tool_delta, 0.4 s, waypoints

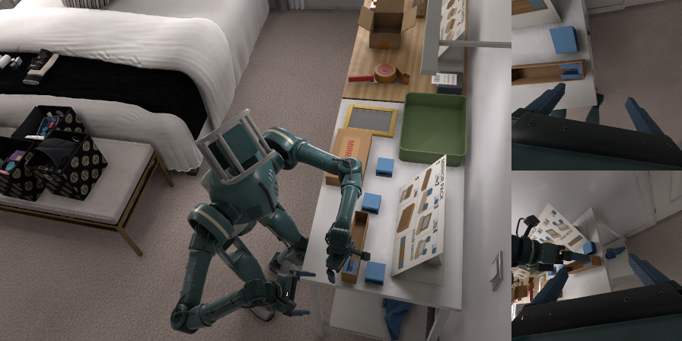R -67 1412 573, 72 67 20, -25 51 -82, 110. L 50 1490 693, 0 100 0, -59 0 -81, 110. Base. Camera 2491, -13 78 61, 99 17 0

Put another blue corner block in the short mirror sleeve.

R500500500 L572391583499500465478 B500500500
